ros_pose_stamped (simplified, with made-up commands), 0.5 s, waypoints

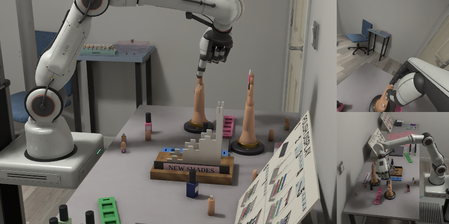R 521 289 214, -28 2 -96, -4 100 4, 5, tips 22 48 176, 23 83 178, 9 64 89, -15 61 79, -31 59 72. Base. Camera 690 -1318 627, -17 93 -33, 98 17 -1
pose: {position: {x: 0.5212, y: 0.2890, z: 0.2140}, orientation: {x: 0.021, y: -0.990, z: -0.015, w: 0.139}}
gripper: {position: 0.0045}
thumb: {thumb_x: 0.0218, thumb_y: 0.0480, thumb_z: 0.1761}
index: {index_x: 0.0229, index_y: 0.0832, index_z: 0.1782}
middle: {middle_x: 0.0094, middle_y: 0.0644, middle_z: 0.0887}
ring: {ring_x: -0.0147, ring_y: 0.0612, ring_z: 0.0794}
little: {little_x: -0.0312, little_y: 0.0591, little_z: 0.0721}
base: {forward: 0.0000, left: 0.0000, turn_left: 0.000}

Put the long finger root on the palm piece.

pose: {position: {x: 0.5207, y: 0.2887, z: 0.2080}, orientation: {x: 0.020, y: -0.990, z: -0.015, w: 0.139}}
gripper: {position: 0.0000}
thumb: {thumb_x: 0.0225, thumb_y: 0.0565, thumb_z: 0.1736}
index: {index_x: 0.0238, index_y: 0.0740, index_z: 0.1754}
middle: {middle_x: 0.0094, middle_y: 0.0644, middle_z: 0.0885}
ring: {ring_x: -0.0151, ring_y: 0.0617, ring_z: 0.0791}
little: {little_x: -0.0305, little_y: 0.0590, little_z: 0.0721}
base: {forward: 0.0000, left: 0.0001, turn_left: 0.000}
